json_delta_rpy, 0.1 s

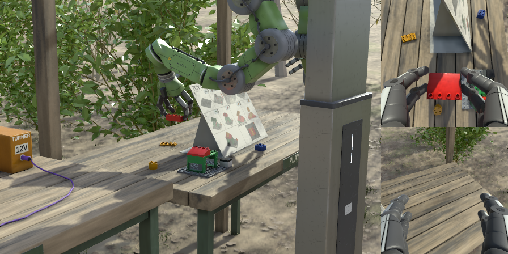R 355 -618 288, 77 -26 -58, -31 -95 1, 126, tips 18 -74 147, 18 74 147, -18 74 147, -18 -74 147. L 439 120 179, 5 -44 -90, -99 -13 0, 57, tips 18 37 146, 18 -36 147, -18 -37 147, -18 37 147. Base. Camera -953 1718 585, 63 -75 -21, -77 -64 0

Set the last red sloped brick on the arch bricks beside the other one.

{"base": {"forward": -2.2, "left": 0.0, "turn_left": 0.0}}
